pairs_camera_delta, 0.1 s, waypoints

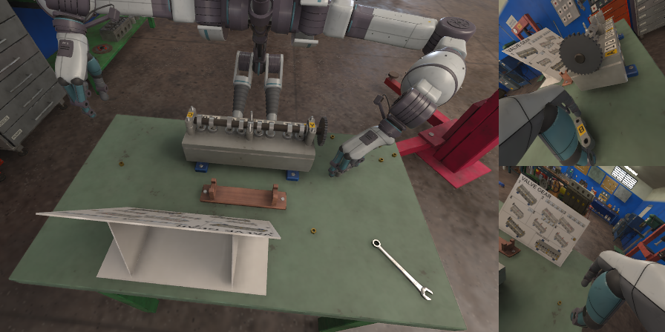R -420 -173 663, -3 61 79, -9 79 -61, 33, tips 21 21 153, 22 95 154, 9 54 92. L 318 4 802, -3 61 79, 90 -33 29, 53, tips 21 -8 153, 21 -108 155, 9 -55 93. Base. Camera 651, 3 -61 -79

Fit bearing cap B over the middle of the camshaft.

R: position x=+0 y=-1 z=+0 rotation rx=+0.3 ry=+0.3 rz=-0.2 grip=-1 thumb thumb_x=+0 thumb_y=+0 thumb_z=+0 index index_x=+0 index_y=+0 index_z=+0 middle middle_x=+0 middle_y=+0 middle_z=-1 | L: position x=+0 y=-1 z=+0 rotation rx=+0.3 ry=-0.3 rz=+0.2 grip=-12 thumb thumb_x=+0 thumb_y=-10 thumb_z=+0 index index_x=+0 index_y=+9 index_z=+0 middle middle_x=+0 middle_y=+0 middle_z=+0
